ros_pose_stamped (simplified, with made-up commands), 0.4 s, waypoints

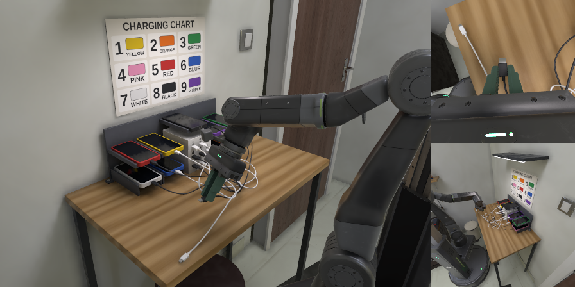R 328 -238 929, 49 10 -87, 20 -98 0, 15. Camera 550 414 1384, -31 -86 -41, -94 34 2
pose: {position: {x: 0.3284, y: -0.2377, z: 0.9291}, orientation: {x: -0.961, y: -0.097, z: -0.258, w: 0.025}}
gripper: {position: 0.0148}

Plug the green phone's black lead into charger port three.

pose: {position: {x: 0.2562, y: -0.2603, z: 0.9722}, orientation: {x: -0.958, y: 0.122, z: -0.256, w: -0.032}}
gripper: {position: 0.0000}
